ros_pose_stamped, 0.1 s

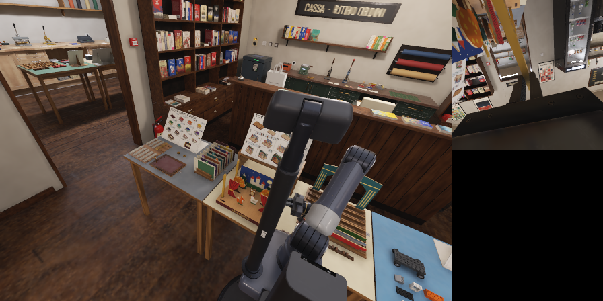R 290 161 212, -12 99 -3, -98 -12 -13, 11. Base. Camera -453 137 972, 73 36 -58, 49 -87 9
pose: {position: {x: 0.2900, y: 0.1610, z: 0.2124}, orientation: {x: -0.564, y: 0.441, z: 0.490, w: 0.496}}
gripper: {position: 0.0108}
base: {forward: 0.0000, left: 0.0000, turn_left: 0.000}

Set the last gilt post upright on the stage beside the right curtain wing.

pose: {position: {x: 0.2892, y: 0.1663, z: 0.2112}, orientation: {x: -0.472, y: 0.467, z: 0.520, w: 0.538}}
gripper: {position: 0.0000}
base: {forward: 0.0000, left: -0.0001, turn_left: 0.000}
